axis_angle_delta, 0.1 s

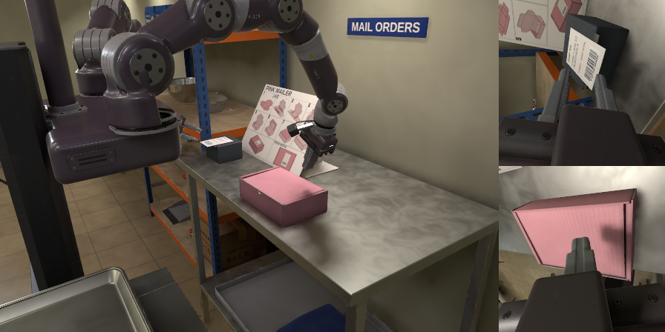R 533 -70 146, -1 41 -91, 3 -91 -41, 0. L 408 475 123, 87 1 -49, -49 0 -87, 30. Base. Camera -108 -891 560, 44 81 -37, 87 -49 -4

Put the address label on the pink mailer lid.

right position: 0.0 0.1 0.0; rotation: -0.86 -0.04 0.50 0.1
left position: -0.1 0.4 -2.0; rotation: 0.02 -1.00 0.00 8.8
base: 0.0 0.0 0.0
